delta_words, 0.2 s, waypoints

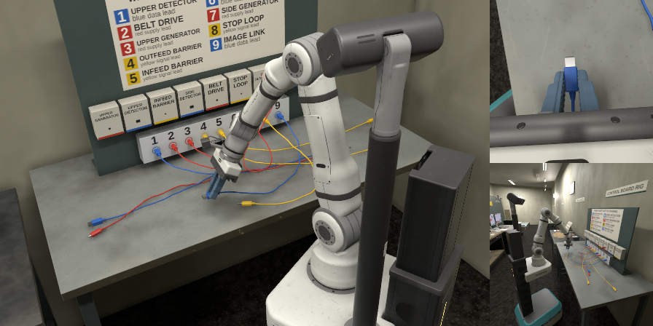R -144 866 1191, -47 86 -18, -36 0 93, 15. Base. Camera 936, -3 54 84, 100 6 0

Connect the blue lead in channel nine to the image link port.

R right 37 up 33 away 24 cw 7 close 15 B500500500
